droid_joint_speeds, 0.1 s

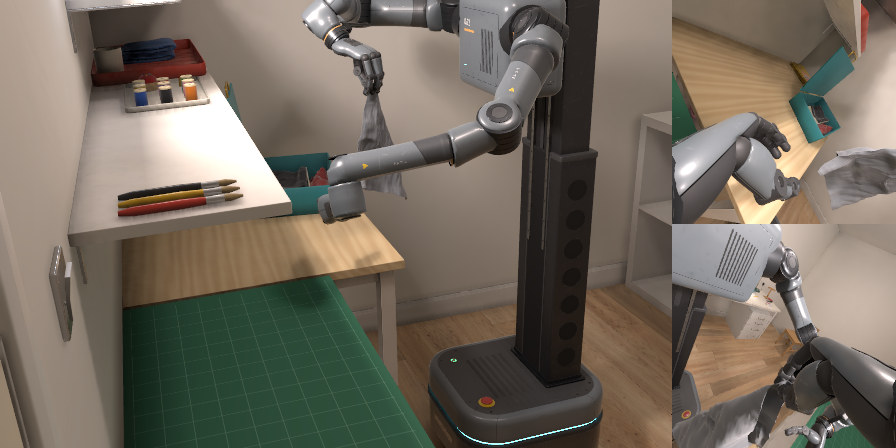R joints 77 54 -57 108 135 -73 -56, 426 25 1183, -14 16 -98, -54 82 21, 0, tips 15 44 121, 24 54 124, 6 55 124, -13 50 121. L joints 38 44 -37 62 123 -81 5, 540 163 956, -68 -69 -24, -72 58 39, 39, tips 17 -19 123, 26 -74 125, 6 -74 125, -15 -75 121. Torso joints 756. Base. Camera 979 1785 1581, -22 -90 -38, -96 27 -6

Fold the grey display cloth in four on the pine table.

[0.00, 0.00, 0.00, 0.00, 0.00, 0.00, 0.00, 1.00, 0.000, 0.000, 0.000, 0.000, 0.000, 0.000, 0.000, 0.000, 0.000, 0.000, 0.000, 0.000, -0.06, -0.08, 0.02, -0.11, 0.16, -0.09, 0.29, 0.60, 0.001, 0.013, 0.000, 0.000, 0.000, 0.000, 0.000, 0.000, 0.000, 0.000, 0.000, 0.000, 0.000, 0.000, 0.000, 0.00]
